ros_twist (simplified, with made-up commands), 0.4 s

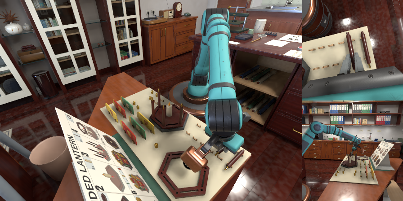R 766 427 57, -37 8 -93, 22 98 0, 13. Base. Camera 1198 473 546, -59 -55 -58, -65 76 -5

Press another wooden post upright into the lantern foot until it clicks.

twist: {linear: {x: -0.042, y: -0.091, z: 0.061}, angular: {x: -0.14, y: -0.68, z: -0.06}}
gripper: {position: 0.000}
cmd_vel: {linear: {x: 0.000, y: 0.000}, angular: {z: 0.000}}
